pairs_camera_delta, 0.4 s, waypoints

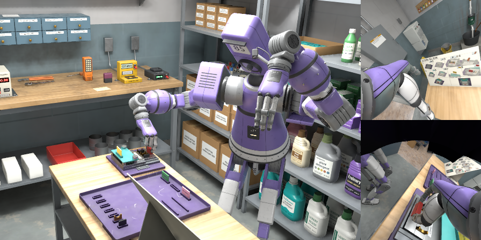R -142 131 1842, -8 94 33, 54 32 -78, 19, tips 19 22 124, 19 68 125, 6 45 62, -10 44 55. L 234 -5 1127, -4 93 35, 39 -31 87, 96, tips 15 12 123, 21 -106 124, 4 -106 125, -13 -107 122. Base. Camera 834, 4 -94 -35

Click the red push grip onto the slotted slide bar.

R: position x=-1 y=-5 z=-2 grip=-15 thumb thumb_x=+0 thumb_y=+33 thumb_z=-11 index index_x=+1 index_y=-30 index_z=-12 middle middle_x=+0 middle_y=-1 middle_z=+1 | L: position x=-1 y=+0 z=+0 | base forward=+0 left=+0 turn_left=+0.0
